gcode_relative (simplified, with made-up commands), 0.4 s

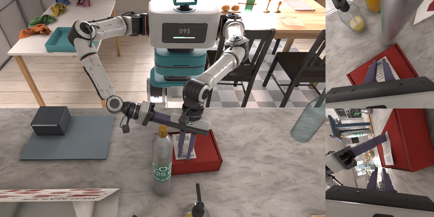R 535 -39 125, 12 95 -29, -36 -23 -90, 15. L 651 -27 90, 25 -8 -96, -33 -94 -1, 21. Base. Camera 1107 -127 776, -71 3 -70, 2 100 2

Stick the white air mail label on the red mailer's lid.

T1 G91 G1 X40.4 Y4.2 Z-20.8
T2 G91 G1 X0.0 Y0.0 Z0.0 A0.0 B0.0 C0.0 S20.9
